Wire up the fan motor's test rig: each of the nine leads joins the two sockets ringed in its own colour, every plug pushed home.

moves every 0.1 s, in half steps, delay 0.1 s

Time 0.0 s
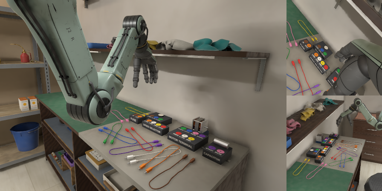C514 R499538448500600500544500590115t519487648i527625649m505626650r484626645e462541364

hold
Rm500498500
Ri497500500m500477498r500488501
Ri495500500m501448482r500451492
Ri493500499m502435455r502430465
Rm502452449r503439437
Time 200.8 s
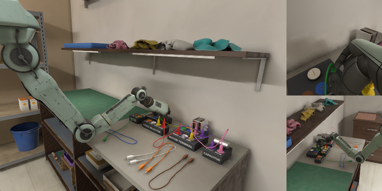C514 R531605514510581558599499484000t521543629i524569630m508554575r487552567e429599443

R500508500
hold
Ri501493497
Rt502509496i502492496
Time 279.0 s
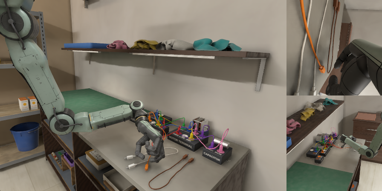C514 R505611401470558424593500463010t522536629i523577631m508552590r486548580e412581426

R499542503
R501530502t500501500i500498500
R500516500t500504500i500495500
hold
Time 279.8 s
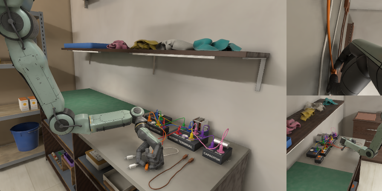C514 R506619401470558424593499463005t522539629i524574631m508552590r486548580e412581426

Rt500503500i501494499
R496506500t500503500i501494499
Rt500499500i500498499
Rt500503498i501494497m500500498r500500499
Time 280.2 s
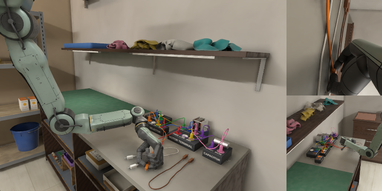C514 R506619401470558424593500463001t522541629i524570632m508552590r486548580e413581426

Rt501508496i502490495m500499496r500500496
Rt501511495i502488494
Rm500500496r500500496
Rm500500496r500500497
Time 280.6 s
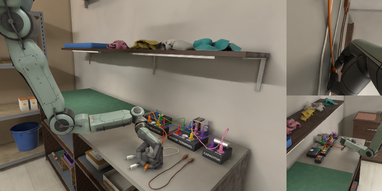C514 R506619401470558424593500463000t522543628i524569631m508551586r487548577e412581426

Rm500500496r500500497
Rm500500496r500501497
R498500501502500499500t502510495i503487493m500500496r500501497
R498472514507498487500t502512494i503485492m500500496r500501497
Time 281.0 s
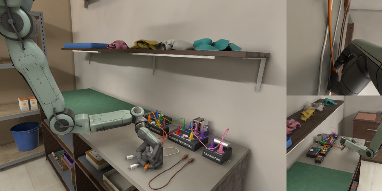C514 R506619401470558424593500463000t522543628i524569631m508552582r487549573e412581426

R496438529513498471500t502513493r500501497
R495412534520502459500t501509496i502488494m500501497r500501497
R495402534527506451500t501511495i502487493
R492414555534504452500t502513494i503485492m500502498r500501498
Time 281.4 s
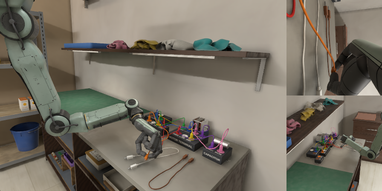C514 R506608406483570431591485462000t522543628i525569631m508552578r486550569e407583425

R488434587536502455500t501513493i502485491r500501499
R486452606538500461500
R487462612543500465500t502514493
R488468614546504468500
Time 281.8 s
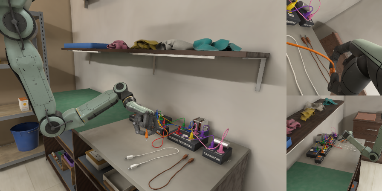C514 R504593425510588453582466454000t520543628i535566631m508554576r486551567e401584425

R488472614548506471500
R488474614549506478500t506514492
R488476615550508479500
R489478617550510484500
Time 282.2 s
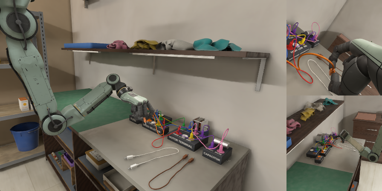C514 R502586451530594485572467439000t520543628i535566631m508554576r486551567e400583429

R491480616550510488500t506514492i492487490
R491484616547512492500
R490488619545512496500
R490494619538512501500t506514492i495485490
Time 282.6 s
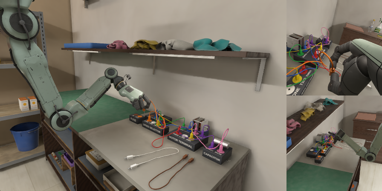C514 R501582478540590516563485424000t521543628i532567631m508554576r486551567e404581437

R491504621534512505500
R493518620525512510500
R493530615515512513500t506514492i499486491
R494546595505512515500
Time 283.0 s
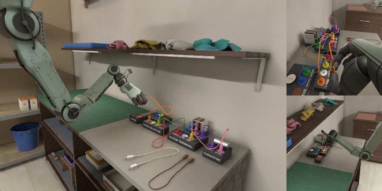C514 R499583505541585534555507417000t523543628i527568631m508554576r486551567e410576450

R496560569496512518500
R498566550489510519500
R501564533486508516500
R502556517485506514500
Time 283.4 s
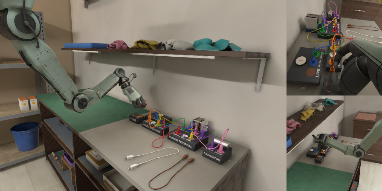C514 R498595522533590528545511412000t524543628i530567631m508554576r486551567e415568463

R500532504491502509500
hold
R499500498t504513494i497487492
Rt502508497i496492495
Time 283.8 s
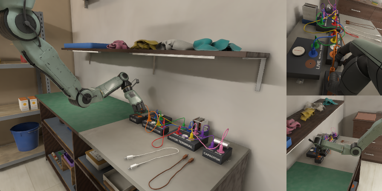C514 R498603524528594521542508410000t524543628i530567631m508554576r486551567e418564468

Rt501506498i498493496
Rt500507497i501494497
hold
hold
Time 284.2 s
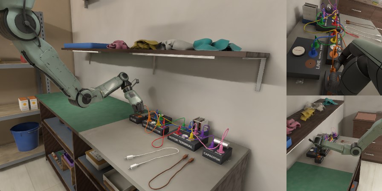C514 R498603524528594521542508410000t525542628i524568631m508554576r486551567e418565468

R497500499499500489500
R493502499501500479500
R490502498500500473500i501493496
R489502496501500470500t500507497
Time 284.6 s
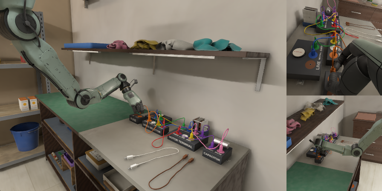C514 R497603524535591521543505410000t525542628i524568631m508554576r486551567e415567466

R490504498501500470500
R491506500501500475500
R496506500500500487500
R499506498
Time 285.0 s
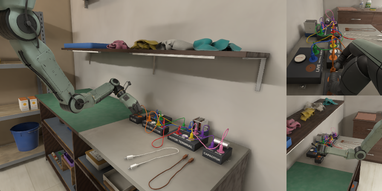C514 R496604523553582522543496410000t524542628i524568631m508554576r486551567e409571462

R501508497
R500508500
R500508500
R500508500
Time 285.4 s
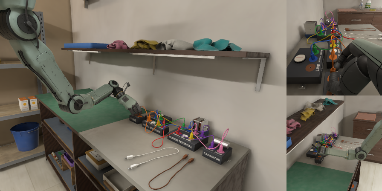C514 R496605523554581521543495410000t524542628i524568631m508554576r486551567e408571462

hold
hold
hold
R500508500t500510495i502490495m500500501
